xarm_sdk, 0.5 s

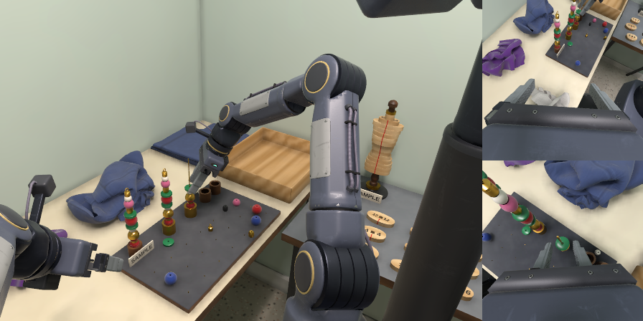R 489 -469 899, 44 25 -86, 50 -86 0, 41. L 441 -32 1028, 18 -63 -76, -96 -27 0, 110. Camera 35 284 1489, 33 -80 -51, -91 -40 3
right.set_servo_cartesian([488.9, -468.8, 899.0, 179.8, -30.3, 30.3])
right.set_gripper_position(318)
left.set_servo_cartesian([441.4, -32.0, 1027.7, 179.8, -40.8, -74.1])
left.set_gripper_position(850)

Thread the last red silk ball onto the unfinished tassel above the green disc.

right.set_servo_cartesian([397.4, -519.0, 895.5, 179.8, -30.3, 30.3])
left.set_servo_cartesian([441.2, -31.9, 1027.8, 179.8, -40.8, -74.1])
